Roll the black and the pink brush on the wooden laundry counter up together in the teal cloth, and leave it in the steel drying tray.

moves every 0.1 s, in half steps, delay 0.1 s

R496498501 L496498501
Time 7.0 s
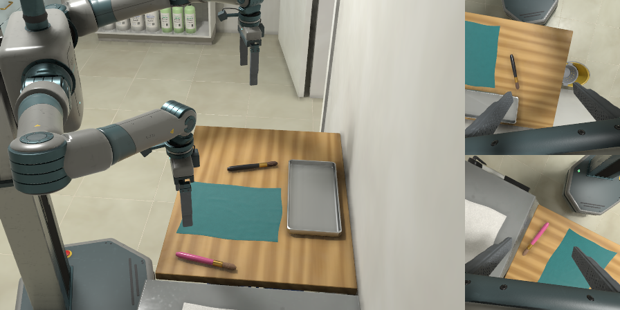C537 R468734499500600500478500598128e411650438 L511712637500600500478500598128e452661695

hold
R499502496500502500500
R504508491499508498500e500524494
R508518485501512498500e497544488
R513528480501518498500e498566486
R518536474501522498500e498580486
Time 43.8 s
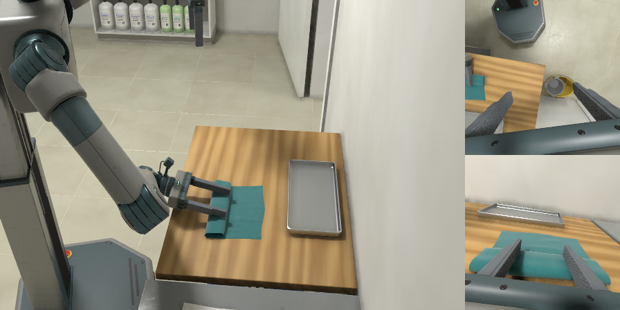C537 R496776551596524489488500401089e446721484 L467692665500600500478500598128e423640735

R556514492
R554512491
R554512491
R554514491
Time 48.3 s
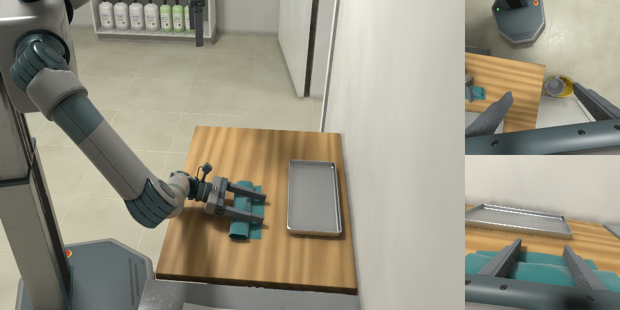C537 R524779547596526489489500401089e451716484 L467692665500600500478500598128e423640735

R463466502
R441466506
R434476509
R442490508
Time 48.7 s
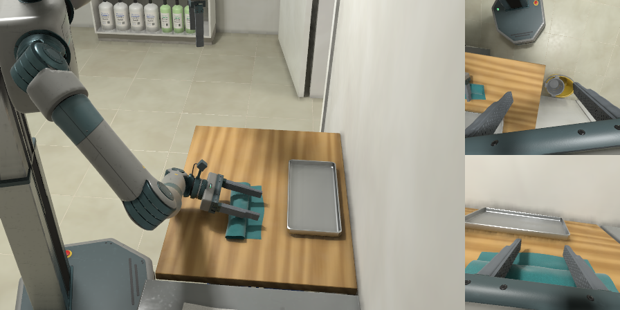C537 R519776548596526490489501401089e449715481 L468692664500600500478500598128e423640735

R462508505
R478520502
R490518501
hold
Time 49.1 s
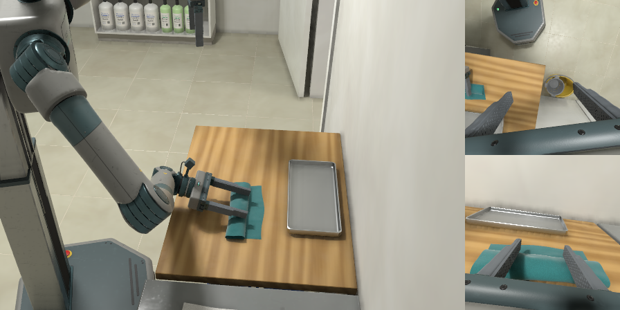C537 R511776549596525490489501401089e447718481 L468692665500600500478500598128e423640735

hold
hold
hold
R498506501
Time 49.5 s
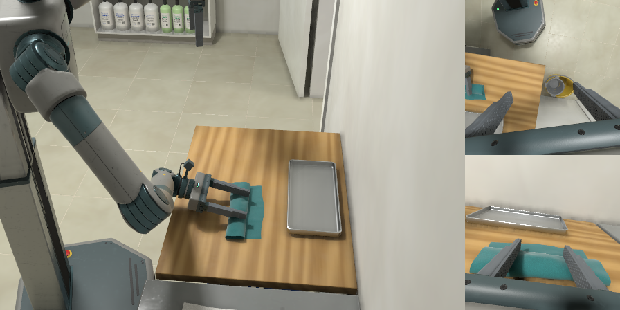C537 R511776549596524490489501401090e447718482 L467692665500600500478500598128e423640735

R510508499
R522508498
R536510496
R548512493
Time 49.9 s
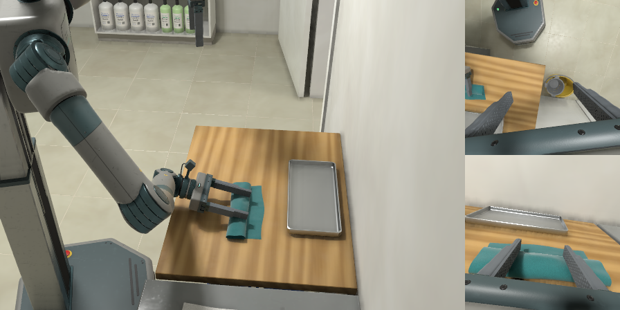C537 R513777549596524489489500401090e447718482 L467692665500600500478500598128e423640735

R554512493
R556512492
R554512493
R552512491
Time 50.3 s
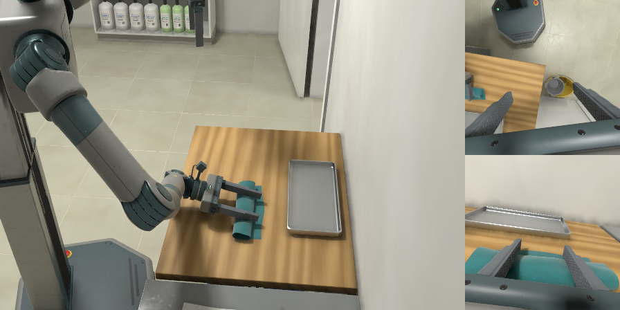C537 R521778548596524489489500401089e449717483 L468692665500600500478500598128e423640735

R547512491
R541510492
R526508495
hold
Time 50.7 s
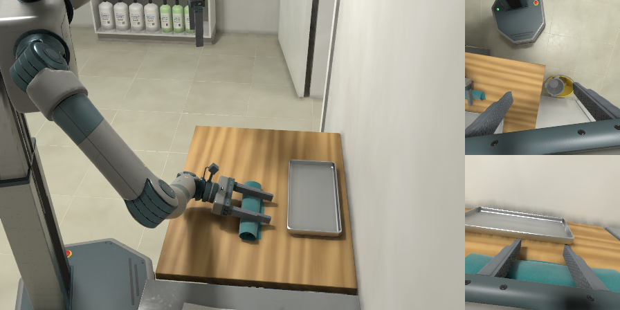C537 R530779547596525489489500401089e451716484 L467692665500600500478500598128e423640735

hold
hold
hold
R496488499502500499500
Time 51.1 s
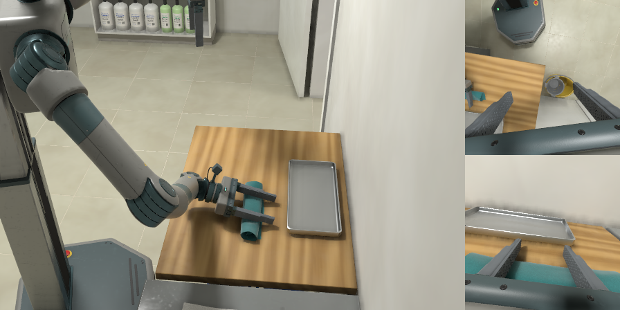C537 R531779546596526489489500401089e451715484 L467692665500600500478500598128e423640735

R487478499
R466468504504500499500
R443466506
R433476507
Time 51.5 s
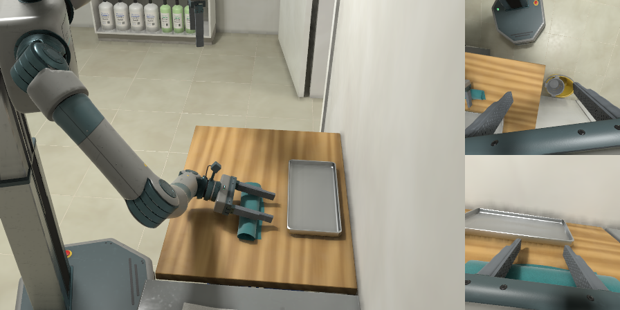C537 R528776547596526489489501401089e450714482 L468692664500600500478500598128e423640735

R441490506
R462508505
R478520504
R490520503
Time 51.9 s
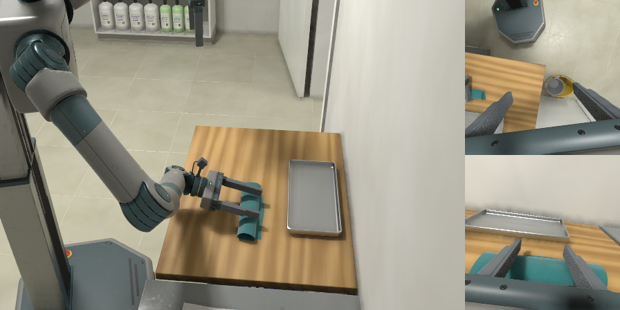C537 R520775547596526490489502401089e448716481 L467692664500600500478500598128e423640735

hold
hold
hold
hold
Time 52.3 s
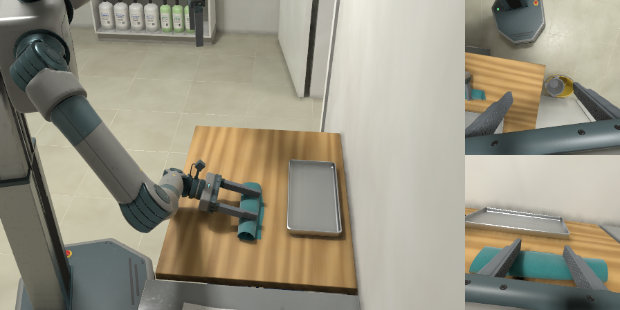C537 R519776548596525489489501401090e447717482 L467692665500600500478500598128e423640735

hold
R508506500
R520508498
R536510496
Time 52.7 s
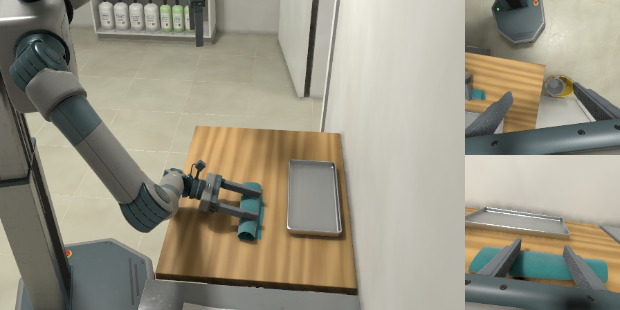C537 R520777548596525489489500401090e448717482 L467692665500600500478500598128e423640735

R544510496
R550512494
R550512492
R546510493
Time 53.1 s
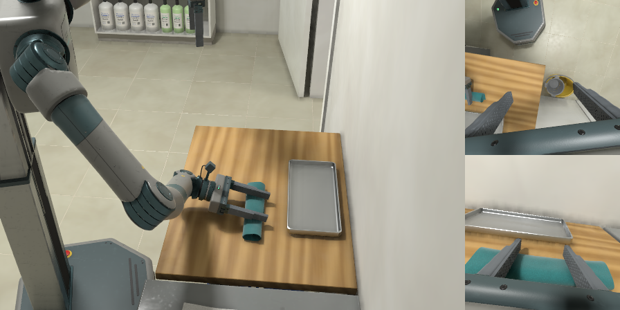C537 R528778547596525489489500401089e449716483 L468692665500600500478500598128e423640735

R538510493
R526508495
R513508496
hold
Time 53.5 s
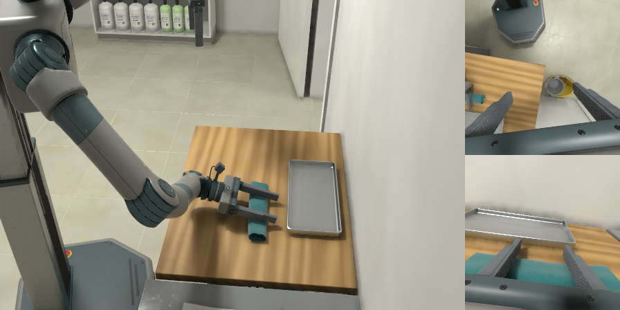C537 R534778546596526489489500401089e451715484 L467692665500600500478500598128e423640735

hold
hold
hold
R496484499
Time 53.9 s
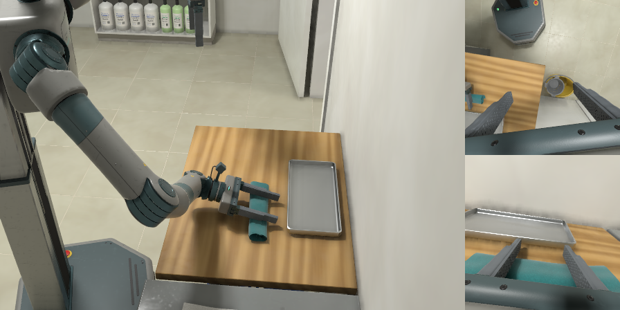C537 R534778546596526489488500401089e451715484 L467692665500600500478500598128e423640735

R491470498504500501500
R489458499514504506500
R485458498528510517500
R482464501546518528500
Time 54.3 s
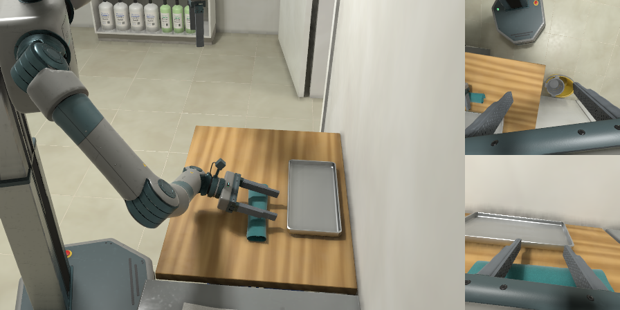C537 R533774546595529489487504401089e451714482 L468692664500600500478500598128e423640735

R480470502557524540500
R478476504563528544500
R476482503561534547500e508460477
R474490505559538547500e513464486
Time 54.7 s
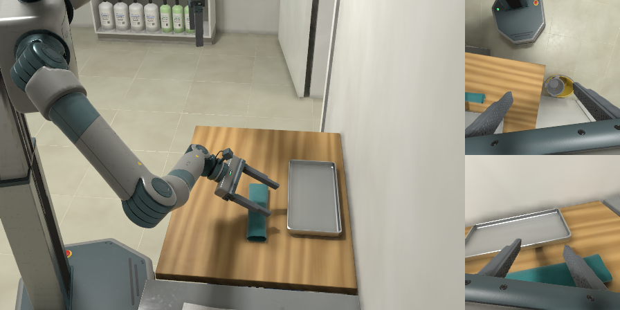C537 R530770546584553490469531410089e451708476 L468692664500600500478500598128e423640735

R474492503556542549500
R474496505552546550500
R474496505548550551500
R474498503544554552500
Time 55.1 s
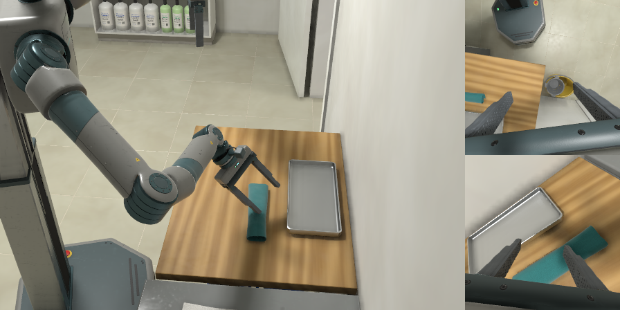C537 R526769546562578492438543435089e452702474 L468692664500600500478500598128e423640735

R472500504540556551494
R472506504534560553500
R473510506529562552489
R474512505523562552500
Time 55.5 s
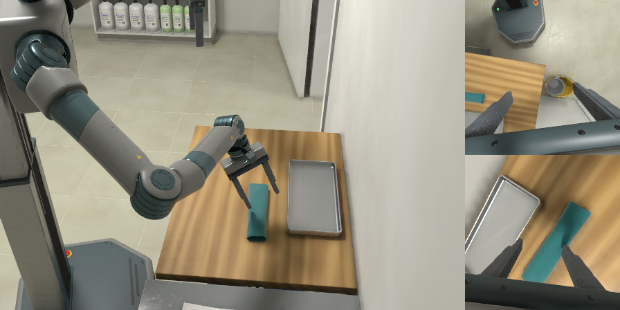C537 R521770547530595496407528475074e456701477 L468692664500600500478500598128e423640735

R476512505518558549496
R480510504514548542500
R485506504511536530500
R488502501505522517500
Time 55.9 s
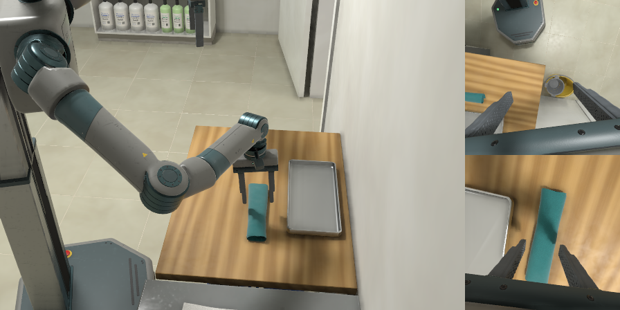C537 R518772548506600500400506504070e459702482 L468692664500600500478500598128e423640735

R492500500502510508500
hold
hold
hold
R501512502498492501496
